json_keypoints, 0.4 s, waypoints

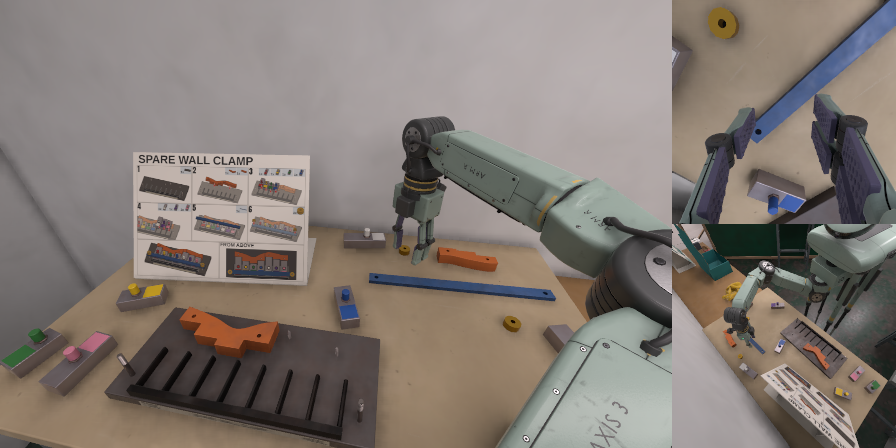R 771 32 94, -1 0 -100, -55 -83 1, 52. Base. Camera 241 28 480, 80 27 -54, 32 -95 0
{"arm": {"points": [772.5, 31.8, 213.7, 791.0, 61.8, 93.4, 751.2, 1.7, 94.0]}, "base": [0.0, 0.0, 0.000]}

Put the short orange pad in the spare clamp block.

{"arm": {"points": [845.4, -35.3, 213.1, 878.5, -20.7, 93.1, 812.2, -48.9, 93.1]}}
